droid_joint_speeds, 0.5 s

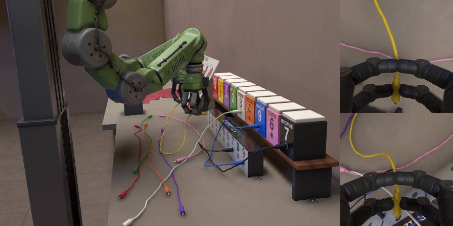R joints -35 -12 43 86 105 164 92, 386 9 124, 0 -2 -100, 66 75 -1, 0, tips 18 -5 130, 18 4 131, -18 11 130, -18 -11 130. L joints 21 -26 52 85 122 145 33, 392 317 100, 1 0 -100, -37 93 0, 0, tips 18 6 129, 18 -4 130, -18 -11 130, -18 11 131. Torso joints 790. Base. Camera 137 -1213 447, 12 96 -24, 99 -14 -5

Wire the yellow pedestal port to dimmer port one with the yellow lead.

[-0.40, 0.75, -0.56, -0.32, 0.37, -0.42, 0.11, 1.00, 0.001, 0.003, -0.004, 0.000, -0.005, -0.006, 0.000, -0.003, -0.004, 0.000, 0.003, -0.004, 0.29, 0.16, 0.16, -0.32, 0.02, -0.01, -0.71, 1.00, 0.000, -0.003, -0.003, 0.000, 0.002, -0.004, 0.000, 0.004, -0.004, 0.000, -0.002, -0.004, 0.000, 0.000, 0.000, 0.000]
